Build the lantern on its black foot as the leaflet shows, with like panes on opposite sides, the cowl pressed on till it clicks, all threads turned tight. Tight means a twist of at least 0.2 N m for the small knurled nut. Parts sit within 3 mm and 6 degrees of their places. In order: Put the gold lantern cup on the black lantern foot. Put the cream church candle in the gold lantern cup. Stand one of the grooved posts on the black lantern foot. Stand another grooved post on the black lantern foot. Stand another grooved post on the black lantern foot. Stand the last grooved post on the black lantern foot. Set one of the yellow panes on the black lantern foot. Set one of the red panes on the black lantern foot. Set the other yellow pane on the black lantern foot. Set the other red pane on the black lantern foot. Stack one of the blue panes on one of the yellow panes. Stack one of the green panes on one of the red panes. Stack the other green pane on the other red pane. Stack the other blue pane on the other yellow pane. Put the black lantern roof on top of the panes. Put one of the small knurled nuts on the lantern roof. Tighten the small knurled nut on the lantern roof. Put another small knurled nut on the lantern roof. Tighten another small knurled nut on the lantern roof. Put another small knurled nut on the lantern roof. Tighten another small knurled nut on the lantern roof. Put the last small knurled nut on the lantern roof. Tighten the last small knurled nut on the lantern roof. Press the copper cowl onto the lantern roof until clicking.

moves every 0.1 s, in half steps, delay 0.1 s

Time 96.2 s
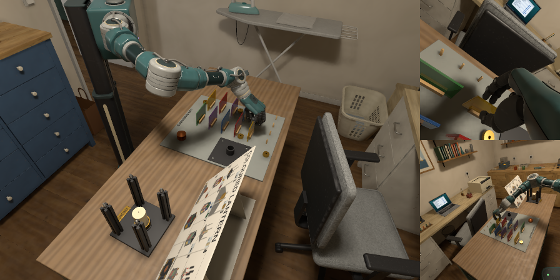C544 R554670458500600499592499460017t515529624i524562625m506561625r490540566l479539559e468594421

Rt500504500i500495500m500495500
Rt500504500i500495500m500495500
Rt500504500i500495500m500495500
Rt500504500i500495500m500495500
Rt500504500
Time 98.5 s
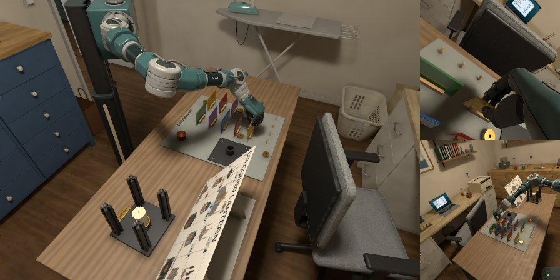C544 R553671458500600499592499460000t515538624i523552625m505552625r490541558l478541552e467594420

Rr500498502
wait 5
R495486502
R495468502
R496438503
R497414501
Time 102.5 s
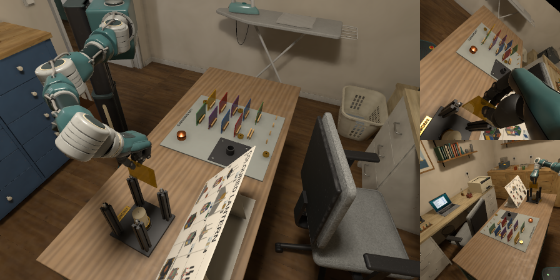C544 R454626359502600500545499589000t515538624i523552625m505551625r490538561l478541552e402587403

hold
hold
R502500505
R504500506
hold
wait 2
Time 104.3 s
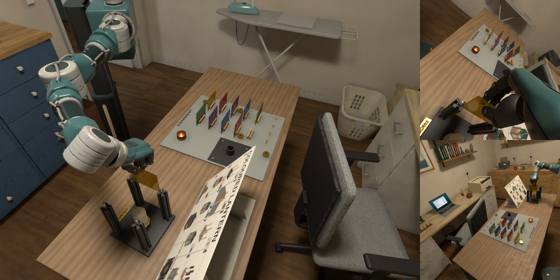C544 R454633359502600503543496590000t515538624i523552625m505551625r490538561l478541552e403589402

R498508504
R498504504
hold
R500500504502500501500
hold
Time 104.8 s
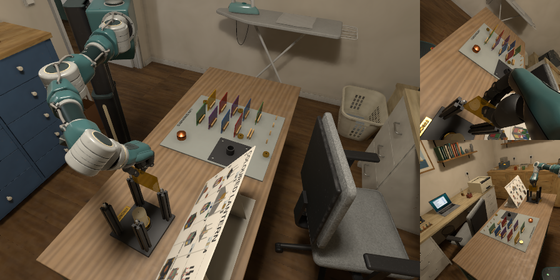C544 R454635359502600503543496590000t515538624i523552625m505551625r490538561l478541552e403589402

R500498504500500500500
R500498504
hold
R500500504
R500508504
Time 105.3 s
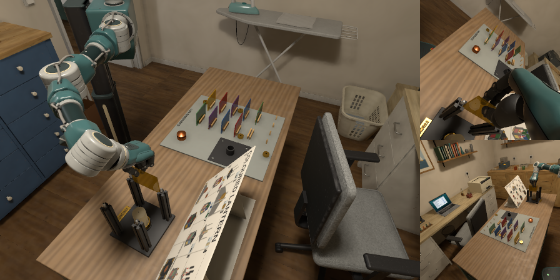C544 R454635360502600504543496590000t515538624i523552625m505551625r490538561l478541552e403589402

R498520504500502500500
R498536504499502497500
R498550504499502497500
R498562504
R500572504
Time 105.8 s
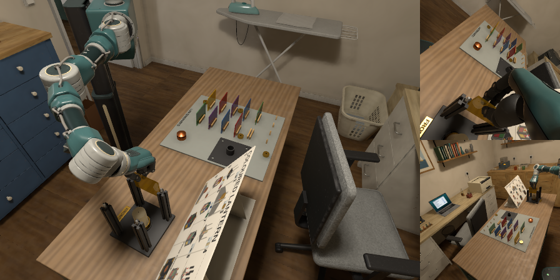C544 R454643360503600503544496590000t515538624i523552625m505551625r490538561l478541552e402591402

R500576504
R500576504
R500572504
R500564504
R498546504
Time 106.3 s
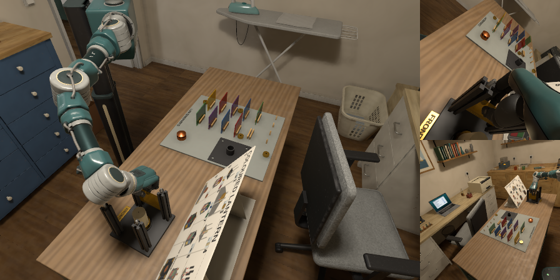C544 R454663359503600503544496590000t515538624i523552625m505551625r490538561l478541552e406595402

R500526504
R499510506
hold
hold
Rt502515495i498492497m500492496r500499501
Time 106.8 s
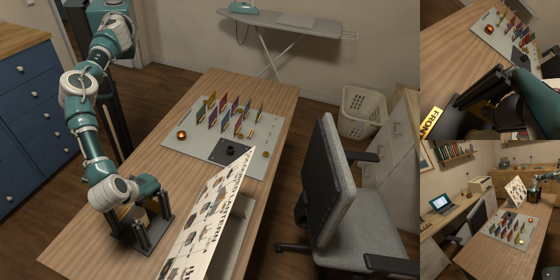C544 R454670359503600502544497590000t515538624i523551625m505551625r490538561l478541552e410597402

R497500505t501505499i499497499m500497499
R499498506t500499500i500501500m500501500r500501500
R499496506t500499500i500501500m500501500r500501499
R497484505t500498500i500502500m500502500
R499468506t500498500i500502500m500502500
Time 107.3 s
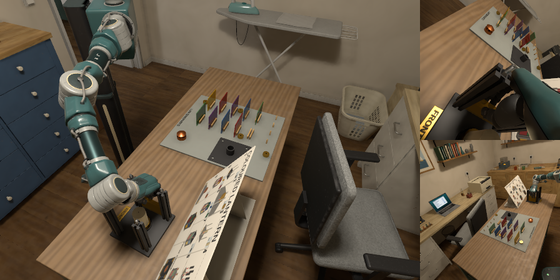C544 R454670359503600502544497590002t515536624i523553626m505553626r490539561l478541552e410597402

R498448508t500495500i500508500m500507500r500500501l500500501
R500430513500502500500t500491500i500513500m500512500r500501503l500500503
R512422526499508502500t500493500i500511500m501511500l500499503
R528426544499516502500r500501503l501498506
R548450567499526502500
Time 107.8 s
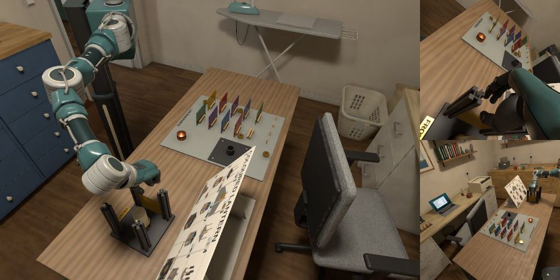C544 R456654362503600502548497588023t514528624i523566625m505565626r490539564l478540555e402593403

R565476587499534502500
R576494596502538501500r500501501
R579504600502540501500l500500501
R579508600500542500500
R580510601500542500500
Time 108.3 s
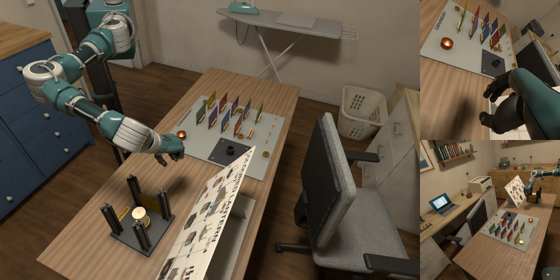C544 R474650385501600501573498568025t515527624i523566625m506566626r490540566l479539559e389591405

R579510602500542500500
R579510602500542500500
R579510600500542500500
R578512597500540500500
R575510594498538499500
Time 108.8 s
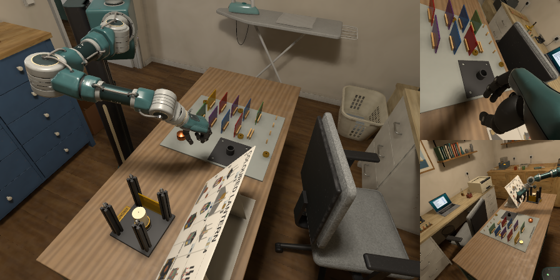C544 R495652411500600501593500536025t515527624i523566625m506566626r490540566l479539559e393584405

R572508590498538499500
R569508591500538500500
R573510593501540498500
R577508594499540497500
R578506597498542499500
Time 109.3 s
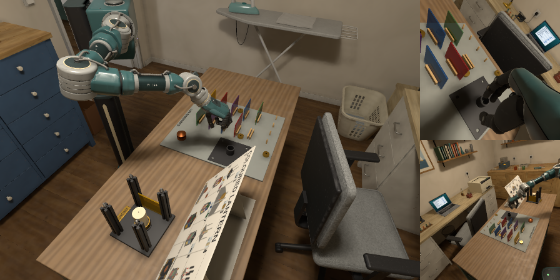C544 R517655437500600500600500499025t515527624i523566625m506566626r490540566l479539559e420588402

R578506597498542499500
R578506597498542499500
R570510589500540500500
R560516578500534500500e610534553
R539522552498522499500
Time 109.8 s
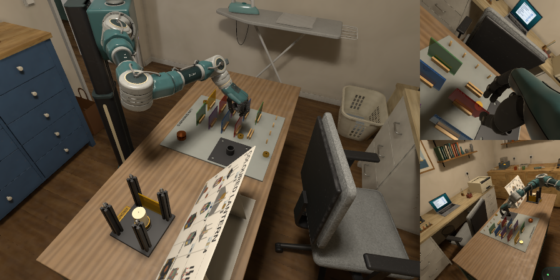C544 R536657460499600500594501466025t515527624i523566625m506566626r490540566l479539559e449599410

R515526525498510499500
R499522506
hold
hold
hold
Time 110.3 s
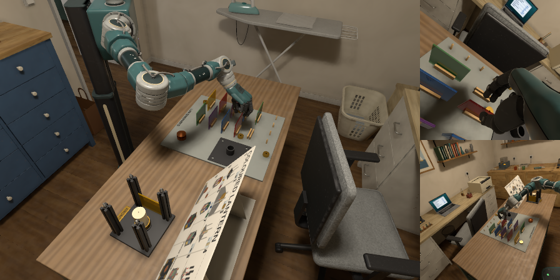C544 R540662464500600499591500460025t515527624i523566625m506566626r490540566l479539559e459603415

hold
hold
R496498500
hold
hold
R497500501i500499500m500499500
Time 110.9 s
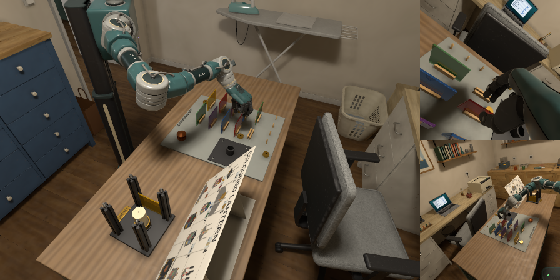C544 R539662464500600499592500460025t515527624i523566625m506566626r490540566l479539559e459603415

R497508501t500504500i500495500m500494500
R499516502
R499526502t500504500i500494500m500494500
R499532502t500504501i500494500m500494500
R496530503t500503501i500494500m500494500
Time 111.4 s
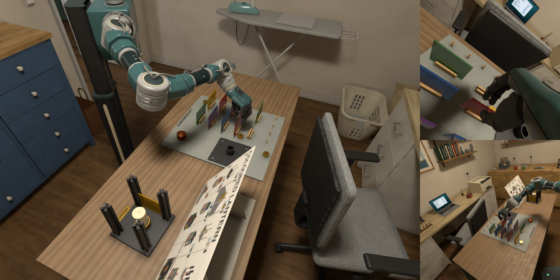C544 R540667464499600499592500460015t515531624i523561626m506560626r490540566l479539559e459604416

R496522503t500504500i500494500m500494500
R497512501t500507500i500494500m500494500
Rt500507499i500494499m500495499
hold
Rt501506498m500497498
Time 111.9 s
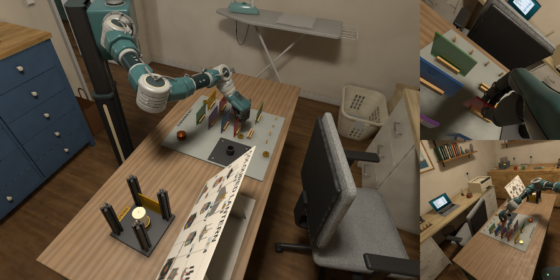C544 R539671464500600499592500460001t515536625i524553626m506553626r490540566l479539559e459606416

Rt502514495i498494498m500493496r500500498l500501498
Rt502521491i497490496m499490494r500500497l501500497
Rt502521491m499489494
Rt502521491i498489495r500500497l501501497
Rm499489494r500500497l500500498
Rl500500498
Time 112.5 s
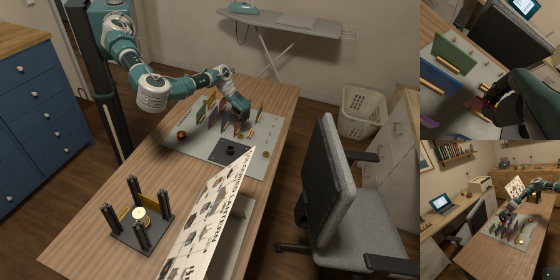C544 R540671464500600499592500460000t515538624i523552625m506552625r490540563l479539556e459606416

Rr500497500l500500498
hold
Ri497491497
Rr500498502
hold
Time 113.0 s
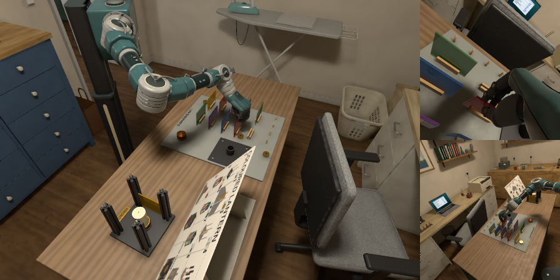C544 R540671464500600499592500460000t515538624i525552626m504552625r491537562l479540553e459606416

Rr500498502
hold
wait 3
R496486503
R497470501
R495448497
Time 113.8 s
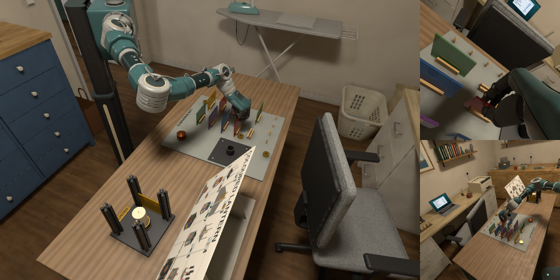C544 R540669464500600499592500460000t515538624i525551626m504552625r491535564l479540553e459605416

R485436490
R466432468
R445440445500502500500
R427450425
R419458419
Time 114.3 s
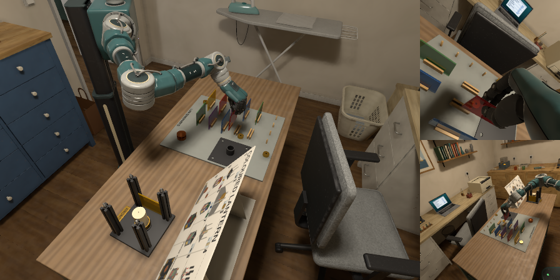C544 R529652453500600499591500459000t515538624i525552626m504552625r491535564l479540553e444597407

R418462416498500499500
R420464417
R421464415
R423464412500502500500e370462498
R426464409e378470508
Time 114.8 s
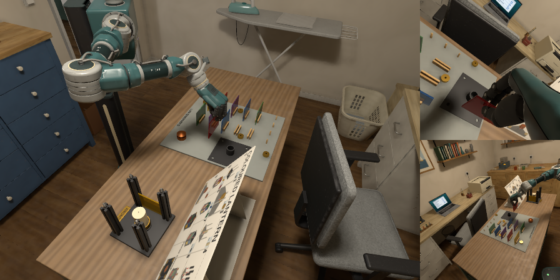C544 R510644432501600499591499459000t515538624i525552626m504552625r491535564l479540553e418587402

R429464408e381474516
R433464404
R437464401
R442464399500502500500
R446466399498502499500e440492524
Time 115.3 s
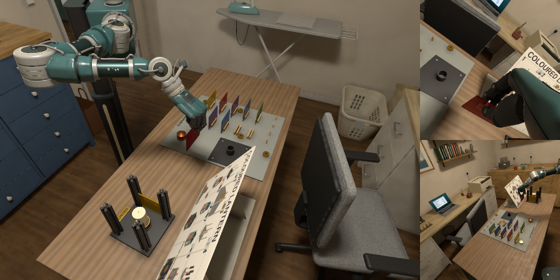C544 R492634406502600499591498458000t515538624i525552626m504552625r491535564l479540553e388579406

R450466396e453502520
R454466393e467508513
R457466391
R459466392500502500500
R462466391
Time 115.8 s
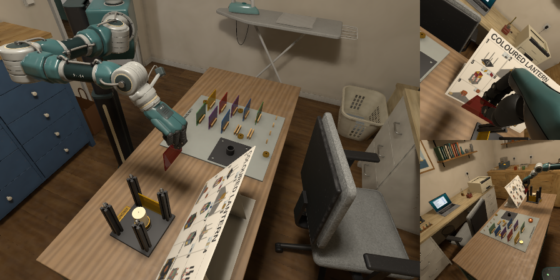C544 R478625376502600499590498457000t515538624i525552626m504552625r491535564l479540553e376579411

R462466391
R462468391498500499500
R463474396
R470504419
R480534448
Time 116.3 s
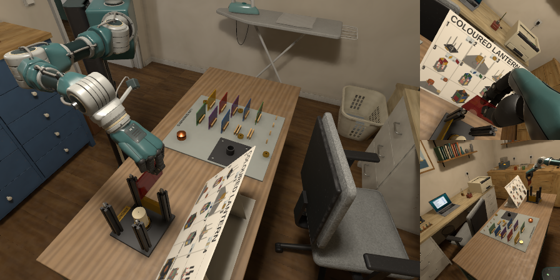C544 R467619345503600499590497456000t515538624i525552626m504552625r491535564l479540553e382582409

R492542476
R498532495
R500516504498502499500
R500504504
hold
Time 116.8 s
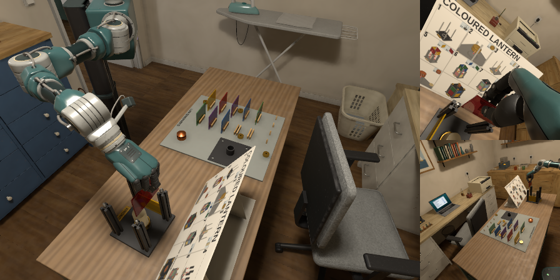C544 R466626342503600498589496455000t515538624i525552626m504552625r491535564l479540553e382585408

hold
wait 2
R502498505
R504500506
hold
hold
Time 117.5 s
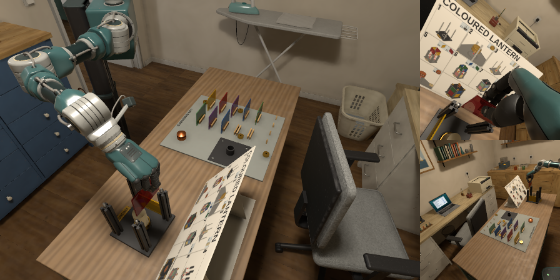C544 R466626342503600498589496455000t515538624i525552626m504552625r491535564l479540553e382585408

R501498503
hold
R501500503
R501506503
R502512501501500498500
R502514501
R499514502501500498500
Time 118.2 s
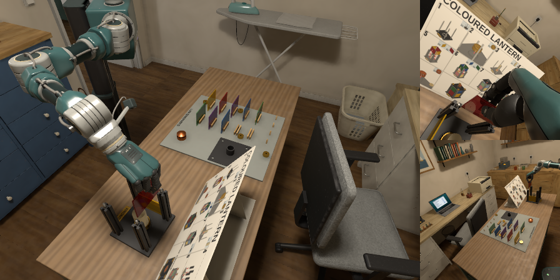C544 R466628342503600498589496455000t515538624i525552626m504552625r491535564l479540553e382585408

R499514502501500498500
R499512502501500498500
R501512503
R501512503
R501510503
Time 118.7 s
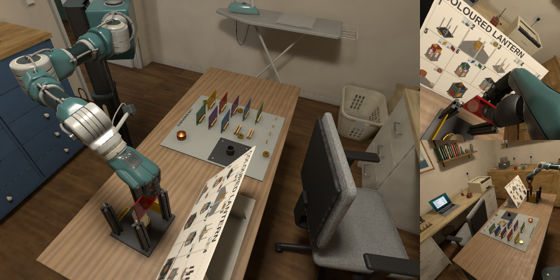C544 R466632342505600499589495455000t515538624i525552626m504552625r491535564l479540553e382587408

R501510503
R501508503
R501506503
hold
hold
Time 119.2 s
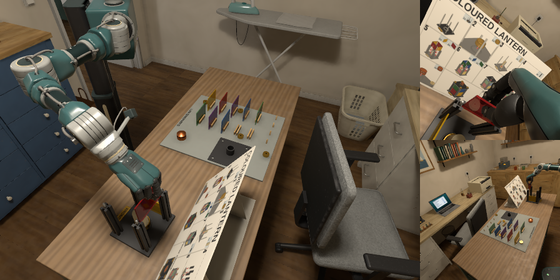C544 R466635342505600499589495455000t515538624i525552626m504552625r491535564l479540553e382588408

hold
R500508504
R500520504
R500536504
R501550503
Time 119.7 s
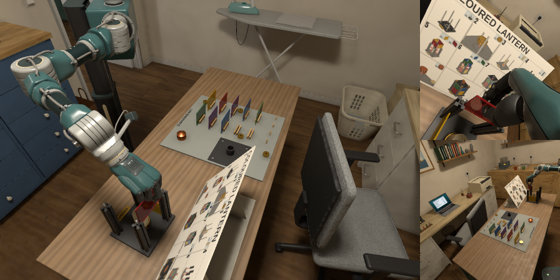C544 R466638342505600499589495455000t515538624i525552626m504552625r491535564l479540553e382588408

R501564503
R501574503
R500578504
R501576503
R501572503
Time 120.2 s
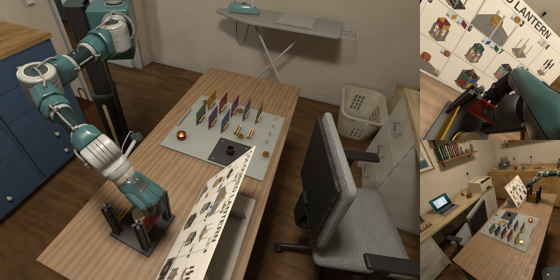C544 R466657342505600499589495455000t515538624i525552626m504552625r491535564l479540553e383593408

R501566503
R501548503
R500528504
R500512504
hold
